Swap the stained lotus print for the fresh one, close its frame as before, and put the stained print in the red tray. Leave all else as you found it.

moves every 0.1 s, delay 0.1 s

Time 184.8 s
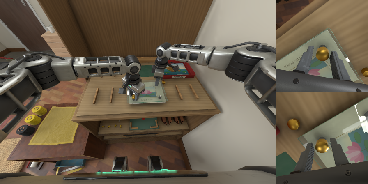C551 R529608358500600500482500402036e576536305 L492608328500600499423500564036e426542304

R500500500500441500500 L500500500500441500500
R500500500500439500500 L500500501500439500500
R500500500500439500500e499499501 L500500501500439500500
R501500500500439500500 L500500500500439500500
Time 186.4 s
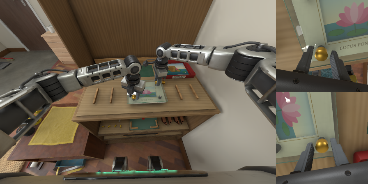C551 R529608358500600500477500597036e576536305 L492608328500600500596500473036e426555300

R500500500500440500500e499499501 L500500500500439500500
R500500500500439500500 L500500500500439500500
R500500500500439500500 L500500500500439500500
R500500500500439500500e500499500 L500500500500439500500e503510496
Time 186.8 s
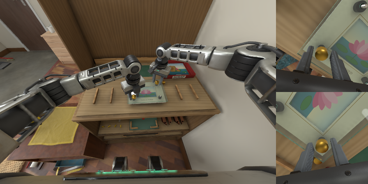C551 R529608358500600500410500543036e576536305 L492608328500600500582500558036e427559298

R500500500500439500500 L500500500500439500500
R500500500500443500500 L500500500500444500500
R500500500500464500500 L500500500500464500500
R501500500500486500500
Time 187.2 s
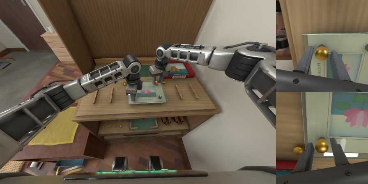C551 R529608358500600500408500462036e576536305 L492608328500600499512501599036e429564296

R500500500
hold
R500500500500502500464 L500500499500502500464
R500500500500510500500 L500500500500509500500
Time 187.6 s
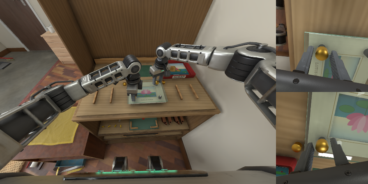C551 R529608358500600500410500457034e576536305 L492608328500600500507500600031e429565296

R500500500500521500500e500498500 L500500500500520500500
R500500500500538500500 L500500500500538500500
R500500500500553500500 L500500500500553500500e495487506
R500500500500559500500e500499500 L500500500500559500500
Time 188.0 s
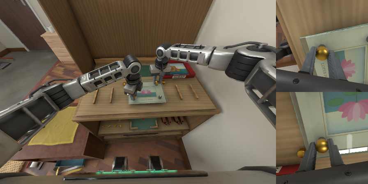C551 R530608358500600500400500497025e576536305 L492608328500600500547500588025e429563296

R500500500500560500500 L500500500500560500500
R500500500500561500500 L501500501500561500500
R500500500500561500500e500499500 L501500501500561499500
R500500500500561500500 L501500501500561499500
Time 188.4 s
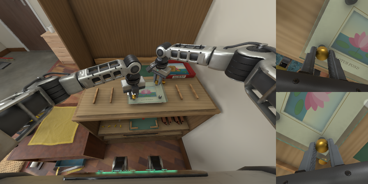C551 R530608358500600500435500576025e576536305 L492608328500600500598500519025e427558299

R500500500500561500500 L501500501500561499500e498488504
R500500500500561500500 L501500501500561499500
R500500500500561500500e500498500 L501500501500561499500
R500500500500561500500 L502500501500561499500
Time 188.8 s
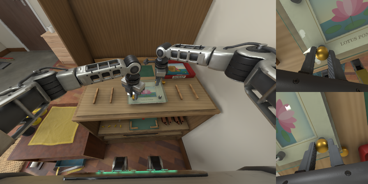C551 R530608358500600500519500598025e576537305 L492608328499600500576500436025e426553300

R500500500500561500500 L502500501500561499500
R500500500500561500500e499499501 L502500500500561499500
R500500500500561500500 L502500500500561499500
R500500500500561500500 L502500500500561499500
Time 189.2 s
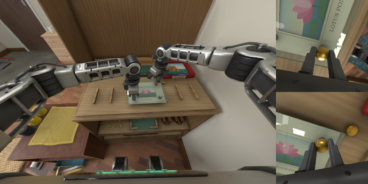C551 R530608358500600500588500547025e576537305 L492608328500600500498500400025e425550301

R500500500500560500500e499499500 L501500500500560500500e500489504
R500500501500553500500 L502500500500553500500
R500500501500543500500 L501500499500543500500
R500500500500529500500 L501500500500529499500
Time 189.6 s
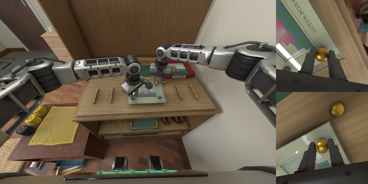C551 R530608358500600500595500470026e576536305 L492608328500600500427500431026e425546303

R499500500500518500500 L500500501500518500500
R499500500500510500500 L500500501500510500500
R499500500500507500500 L501500501500506500500
R499500500500505500500 L501500501500504500500
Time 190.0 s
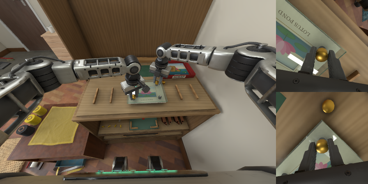C551 R530608358500600500586500449025e576536305 L492608328500600499413500450025e425545303

R499500500500504500500 L501500501500503500500
hold
hold
L500500500500500500500
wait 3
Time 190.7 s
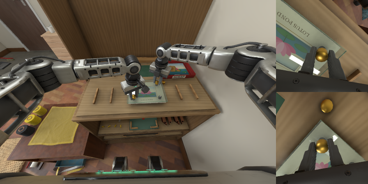C551 R530608357500600500585500447025e576536305 L492608328500600499412499453025e425545303

R499500500500502500515 L500500500500500500515
hold
hold
hold
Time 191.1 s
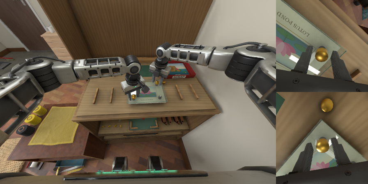C551 R529608357500600500584500445040e576536305 L492608328500600499412499453040e425545303

R501499500
R500491500 L500491501
R500481501500499500500 L500481502
R502478502500493500500 L498478505501497500500
R504482502500485500500 L496482508501493500500
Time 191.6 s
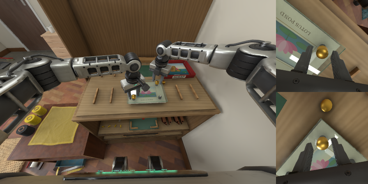C551 R529604358500600500584500446040e576535305 L492604328500600499412499453040e425543303

R506489504500473501500 L493489515500486500500
R508495507499462500500 L489495523500480500500
R511500509499452500500e499498500 L486499528500475500500
R512500509500446500500 L484500531500473500500
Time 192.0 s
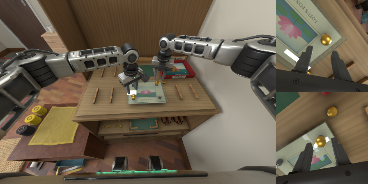C551 R532599360500600500598500480040e577533305 L489599335500600500422500437040e424541304

R514500510501444500500 L484500532500472500500
R513500510500444500500 L485500531500471500500
R513501510500443500500e499500500 L485500531500471500500
R512500509500443500500e498499501 L484500532500471500500
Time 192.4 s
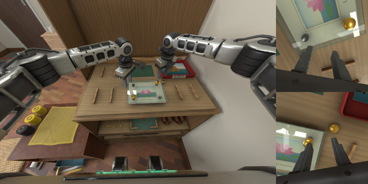C551 R538599364500600500582500557040e577533304 L483599348500600499455499411040e426541304

R512501509500447500500e498500500 L485501530501473500500
R511503508500452500500 L487503527501476500500
R508508507500462500500 L490508521501482500500
R506514504500474500500 L493514514500487501500
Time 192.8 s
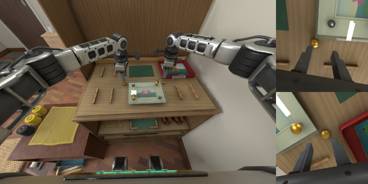C551 R543600367500600500519500598040e577534305 L476600361500600500493500400040e431541305

R503520502500487500500 L497520507500493501500
R502522501 L499522503
R500515500501499500500 L500516500
R500506500
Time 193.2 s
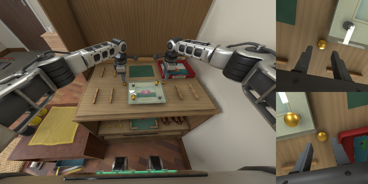C551 R544607368500600499495501600040e574538305 L475607365500600499506499400040e436544305

L500500500
hold
hold
R500505500 L500505500
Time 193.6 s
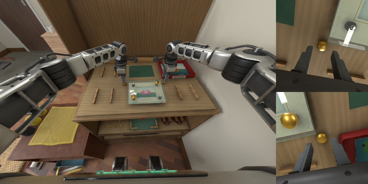C551 R544609368500600500494500600040e575539305 L474609365500600500506500400040e436545305

R500512500 L500512500
R500518500 L500518499
R500520500 L500521499
R500518500 L500518500
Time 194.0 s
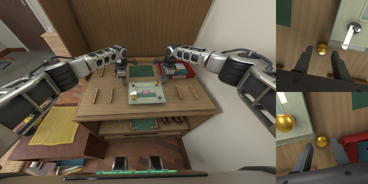C551 R544614368500600500495500600040e574541305 L474614364500600500506500400040e437547304

R500514500 L500514500
R500507500 L500507500
R500502500
R500500500
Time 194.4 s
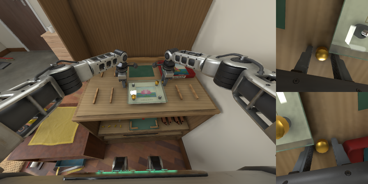C551 R544619368500600500495500600040e572544304 L474619364500600500505500400040e439549304

hold
R500500500500500500478 L500500500500500500478
hold
hold
hold
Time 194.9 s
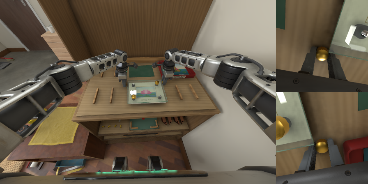C551 R544619368500600500494500600025e572545304 L474619364500600500505500400025e439550303

R500499500 L500499500
R500491500500500500504 L500491500
R501481500e505487502 L500481500500500500504e492488504
R500468500500499500500 L500469500500499499500
R499460499499498500500 L500460500500497500500
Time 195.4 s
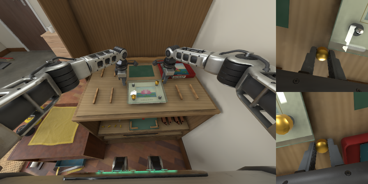C551 R545614368500600500494500600025e573542305 L475614364500600500505500400025e437547304

R499464496499493500500 L502464499500489500500
R498475492500486500500 L504474498500479500500
R496485487500478500500 L506484497500467500500
R494489483500471500500 L507489496500457500500
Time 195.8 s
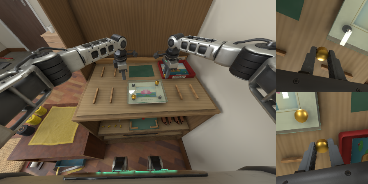C551 R544600366500600500479500598025e578535304 L476600364500600500528500404025e434541305

R493494480500466500500e514493495 L508495495500451500500e501497501
R493498480500464500500e513494495 L509498495500448500500
R493500480499464500500e511497495 L509499495500447500500
R493500479499464500500e510500495 L509500495500447499500
